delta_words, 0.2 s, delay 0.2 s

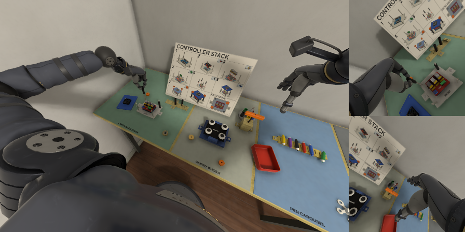R 356 268 277, 0 100 0, 45 0 89, 96, tips 15 -12 123, 21 106 124, 4 106 125, -13 107 122, -28 104 102. L -176 414 509, 0 100 0, -67 0 -74, 0, tips 15 -36 125, 16 -58 126, 7 -44 65, -10 -42 58, -22 -41 52. Head 27 53. Camera 1360, 0 80 60, 100 0 0

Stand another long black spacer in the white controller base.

R right 0 L left 1 down 3 near 2 tipaway 0t501493498i501508498m500500500r500500500l501501500
